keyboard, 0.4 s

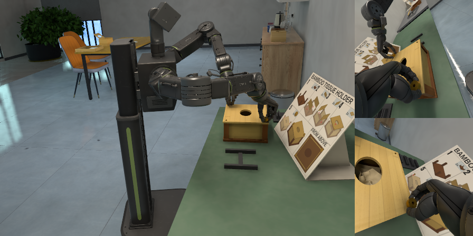R 336 482 1153, -1 100 -1, 87 1 50, 16, tips 12 26 104, 20 55 105, 5 54 105, -8 34 50, -18 33 45. L 220 482 1379, 0 100 3, -25 -3 97, 18, tips 12 -25 104, 20 -55 104, 5 -56 104, -8 -33 50, -18 -33 45. Base. Camera 592, -2 37 93, 100 6 0

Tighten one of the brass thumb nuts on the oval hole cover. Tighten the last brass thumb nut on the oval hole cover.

R> w1 e38 x15 thumb -2 -9 3 index 1 7 2 middle 0 5 1 ring 0 0 -1 L> d1 e38 x15 thumb 0 8 3 index 1 -6 3 middle 0 -4 2 ring 0 -1 0 little 0 -1 -2
